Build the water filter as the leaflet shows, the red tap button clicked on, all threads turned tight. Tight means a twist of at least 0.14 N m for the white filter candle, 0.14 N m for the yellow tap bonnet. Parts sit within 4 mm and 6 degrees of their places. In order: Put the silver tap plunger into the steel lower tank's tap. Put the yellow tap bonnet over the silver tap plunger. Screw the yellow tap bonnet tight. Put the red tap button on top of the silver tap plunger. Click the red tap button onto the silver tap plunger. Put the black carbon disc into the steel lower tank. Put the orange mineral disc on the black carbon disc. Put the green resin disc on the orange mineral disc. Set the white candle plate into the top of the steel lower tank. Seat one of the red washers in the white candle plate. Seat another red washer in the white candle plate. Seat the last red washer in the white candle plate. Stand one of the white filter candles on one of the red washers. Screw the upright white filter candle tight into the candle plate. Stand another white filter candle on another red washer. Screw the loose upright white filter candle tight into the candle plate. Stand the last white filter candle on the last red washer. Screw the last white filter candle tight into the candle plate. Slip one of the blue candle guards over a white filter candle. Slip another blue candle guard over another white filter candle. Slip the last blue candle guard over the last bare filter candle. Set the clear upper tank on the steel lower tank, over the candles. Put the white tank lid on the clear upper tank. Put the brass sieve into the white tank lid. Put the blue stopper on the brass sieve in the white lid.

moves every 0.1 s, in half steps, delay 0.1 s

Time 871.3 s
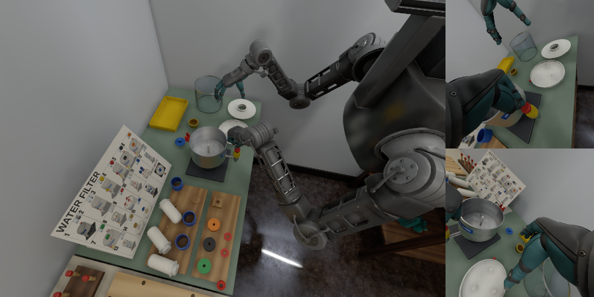C556 R514652421501600500401501484096t515488623i521606624m504606625r487607622e600665441 L522672372500600500553500415000t508453622i518452625m507456571r490460563e578669287

L500498500t505501500i501500500m499500500r500500499
L500490500m500500498r500500498
L500480500i501500500m500500497r500500497
L500478500t504502501i501499501m500500497r500499498
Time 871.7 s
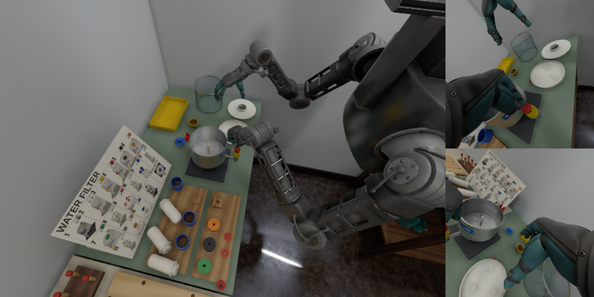C556 R514652421501600500401501484096t515488623i521606624m504606625r487607622e600665441 L522671372500600500553500415000t509453621i519453624m506456571r490460563e577669288

L500482500r500499498
L500488500m500500498
Lt503504501i500497501m500500499
Li500496501m500500501r500501501
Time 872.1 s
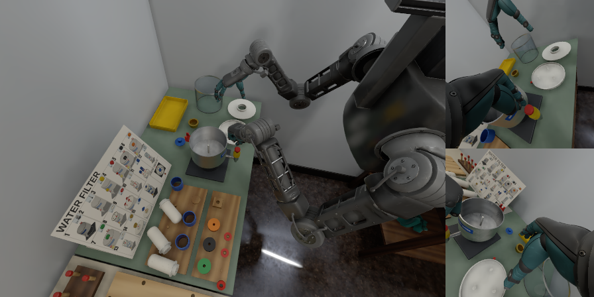C556 R514652421501600500401501484096t515488623i521606624m504606625r487607622e600665441 L522668372500600500553500415000t509453621i520454624m506456569r490459561e576668289

Lt503503501
Lt503501501i501497501m500500501r500500501
Lm500500499r500499499
Lt502502501i501495502m500500499
Lt500512503i501483504m500501509
Lt501534505i502463505m499495531r500501501
